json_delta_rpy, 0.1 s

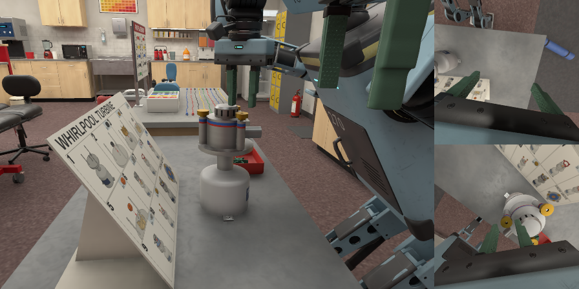R 376 96 274, -1 0 -100, 89 -46 -1, 35. L 295 418 348, 0 0 -100, 0 100 0, 110. Base. Camera 408 682 375, 3 -95 -32, -100 -4 1

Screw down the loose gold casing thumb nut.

{"right": {"position": {"x": 0.0, "y": 0.5, "z": -6.4}, "rotation": {"roll": -0.2, "pitch": 0.1, "yaw": 5.0}}}
